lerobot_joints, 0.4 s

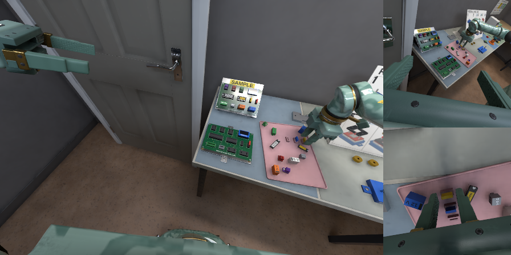R joints 72 59 -74 81 -132 98 86, 516 -418 32, -1 0 -100, -100 8 1, 30. L joints 21 79 11 124 -68 65 -41, 418 247 374, 38 -85 -37, -87 -46 16, 110. Torso joints 308. Base. Camera 152 7 514, 61 6 -79, 10 -100 0
{"right_j1.pos": 72.0, "right_j2.pos": 58.7, "right_j3.pos": -73.8, "right_j4.pos": 80.8, "right_j5.pos": -132.0, "right_j6.pos": 98.2, "right_j7.pos": 85.7, "right_grip.pos": 27, "left_j1.pos": 21.4, "left_j2.pos": 79.5, "left_j3.pos": 11.3, "left_j4.pos": 124.2, "left_j5.pos": -68.1, "left_j6.pos": 65.4, "left_j7.pos": -40.9, "left_grip.pos": 100, "t1.pos": 307.8, "forward.pos": 0.0, "left.pos": 0.0, "turn_left.pos": 0.0}

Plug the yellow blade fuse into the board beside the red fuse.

{"right_j1.pos": 71.5, "right_j2.pos": 58.5, "right_j3.pos": -73.8, "right_j4.pos": 80.6, "right_j5.pos": -132.0, "right_j6.pos": 97.6, "right_j7.pos": 86.0, "right_grip.pos": 27, "left_j1.pos": 21.4, "left_j2.pos": 79.4, "left_j3.pos": 11.3, "left_j4.pos": 124.2, "left_j5.pos": -68.1, "left_j6.pos": 65.4, "left_j7.pos": -40.9, "left_grip.pos": 100, "t1.pos": 307.9, "forward.pos": 0.0, "left.pos": 0.0, "turn_left.pos": 0.0}
